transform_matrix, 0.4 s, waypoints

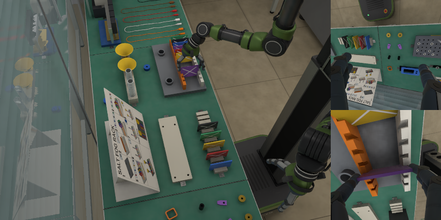R 358 -440 93, 1 17 -99, -98 20 2, 102, tips 0 -59 145, 12 52 148, -12 69 147. L 367 339 371, 10 -26 -96, 24 94 -23, 126, tips 0 75 145, 12 -74 147, -12 -74 147. Base. Camera 807 560 1299, -17 -54 -83, -95 30 0
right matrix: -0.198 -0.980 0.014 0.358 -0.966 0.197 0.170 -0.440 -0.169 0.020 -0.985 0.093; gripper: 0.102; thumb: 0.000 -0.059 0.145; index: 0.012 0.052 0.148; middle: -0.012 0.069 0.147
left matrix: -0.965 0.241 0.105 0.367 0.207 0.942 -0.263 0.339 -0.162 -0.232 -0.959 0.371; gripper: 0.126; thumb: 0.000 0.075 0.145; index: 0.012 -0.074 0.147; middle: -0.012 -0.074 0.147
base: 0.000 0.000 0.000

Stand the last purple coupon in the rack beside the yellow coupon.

right matrix: -0.196 -0.980 0.023 0.357 -0.964 0.197 0.178 -0.448 -0.179 0.013 -0.984 0.114; gripper: 0.087; thumb: 0.000 -0.042 0.147; index: 0.012 0.029 0.147
left matrix: -0.965 0.241 0.105 0.367 0.207 0.942 -0.264 0.339 -0.163 -0.233 -0.959 0.371
